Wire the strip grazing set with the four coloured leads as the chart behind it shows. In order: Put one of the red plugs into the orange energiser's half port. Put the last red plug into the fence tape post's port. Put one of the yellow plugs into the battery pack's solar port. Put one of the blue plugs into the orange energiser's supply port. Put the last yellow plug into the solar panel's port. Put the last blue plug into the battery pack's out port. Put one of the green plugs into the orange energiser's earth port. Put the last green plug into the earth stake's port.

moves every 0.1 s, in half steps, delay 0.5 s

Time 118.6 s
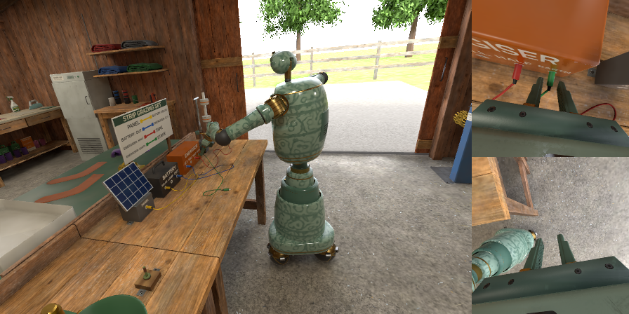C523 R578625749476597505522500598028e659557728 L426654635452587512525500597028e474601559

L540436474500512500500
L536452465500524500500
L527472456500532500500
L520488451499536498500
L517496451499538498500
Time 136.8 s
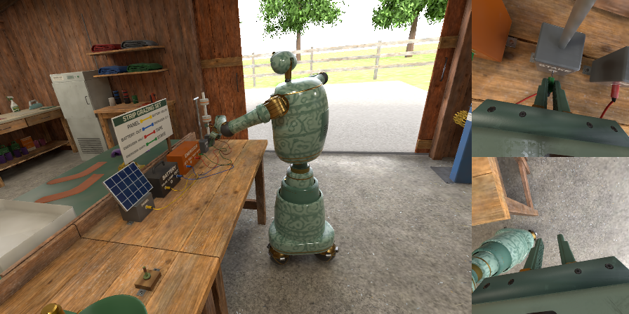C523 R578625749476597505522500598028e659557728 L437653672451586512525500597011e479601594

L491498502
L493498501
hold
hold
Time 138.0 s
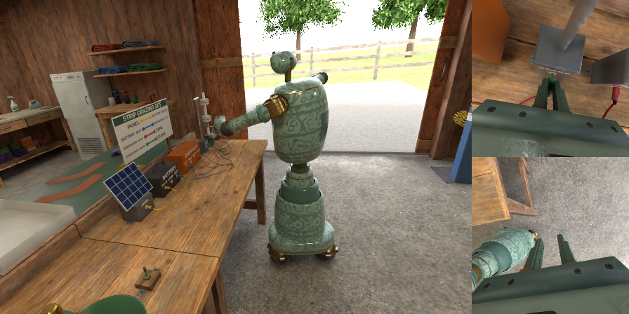C523 R578625749476597505522500598028e659557728 L435654672452587512525500597011e479600596

hold
hold
L487500503
L493500501
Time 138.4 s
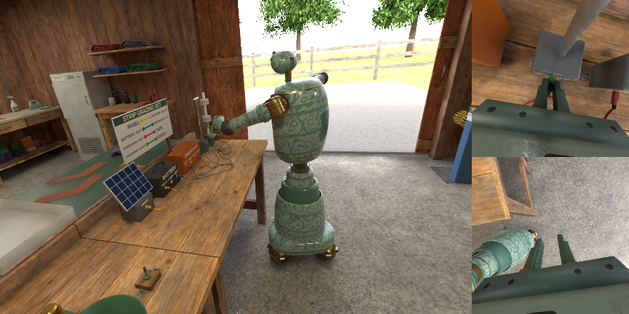C523 R578624749476597505522500598028e659557728 L434654673453587512525500597011e480599597

L499500498
L503500498
hold
L504498499500500500500
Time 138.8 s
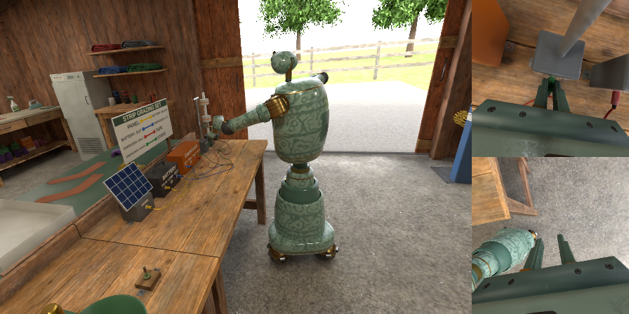C523 R578624749476597505522500598028e659557728 L433654673453587512525500597011e480599597

hold
hold
L504498499500500500517
hold
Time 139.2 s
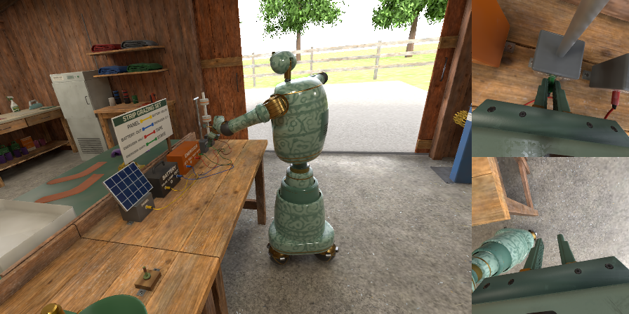C523 R578625749476597505522500598028e659557728 L434654673451586513525500597011e479600596

hold
hold
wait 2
L512478496
L527454492
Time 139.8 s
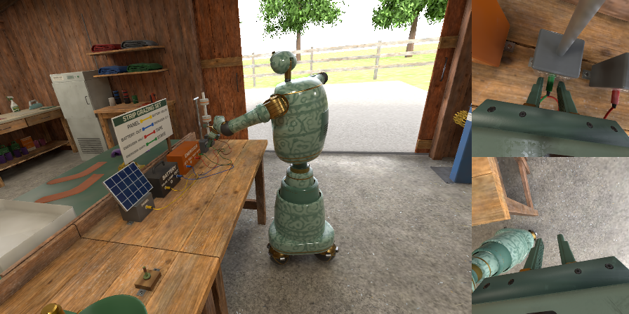C523 R578625749476597505522500598028e659557728 L434654672451586513525500597028e479600596

L540434489e481480479
L549424485
L562424482
L571424480
L575428479
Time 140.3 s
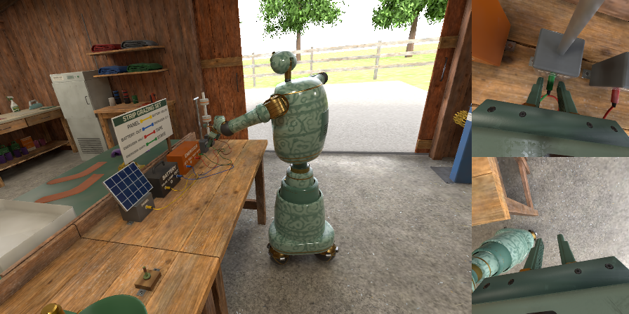C523 R578625749476597505522500598028e659557728 L436651672451586513525500597028e478600594

L575434479
L560450483
L541466488
L522482493
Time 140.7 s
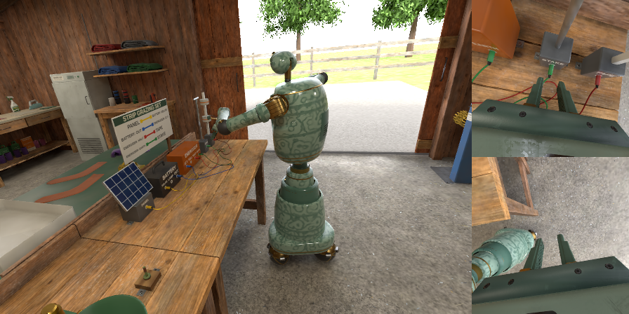C523 R578625749476597505522500598028e659557728 L447635669451586513525500597028e474595590

L508494497
hold
hold
hold
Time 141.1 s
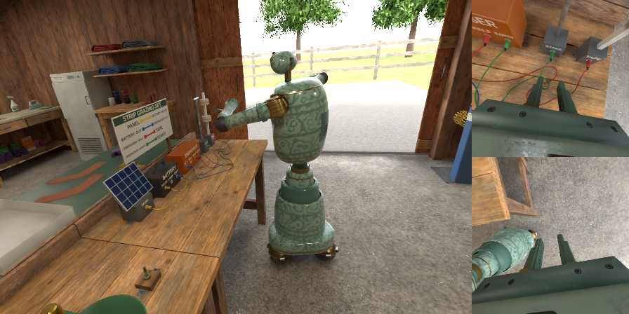C523 R578625749476597505522500598028e659557728 L461623666451586513525499597028e472589589

hold
L500498500
hold
hold
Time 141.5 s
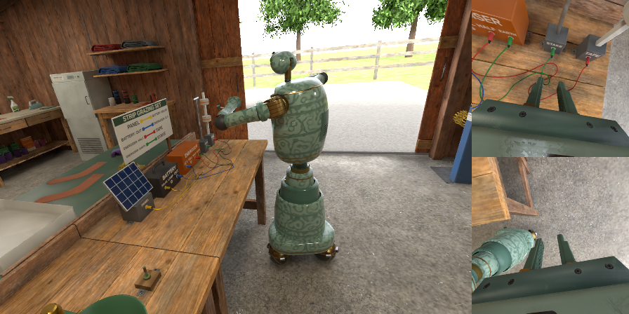C523 R578625749476597505522500598028e659557728 L463622665451586513525500597028e472588590

hold
hold
hold
hold
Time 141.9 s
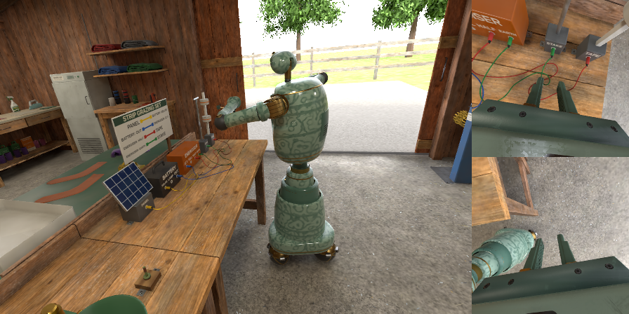C523 R578625749476597505522500598028e659557728 L463621665451586513525500597028e472588590

hold
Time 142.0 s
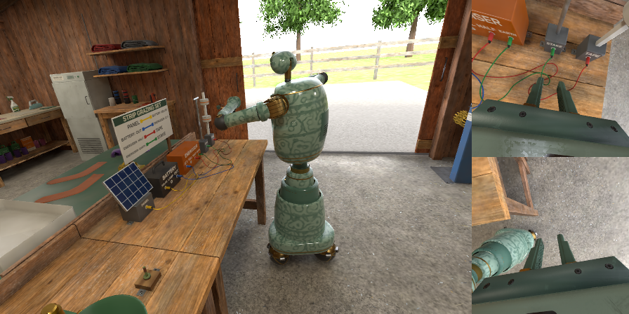C523 R578625749476597505522500598028e659557728 L463621665451586513525500597028e472588590

hold
hold
hold
L500498500
done
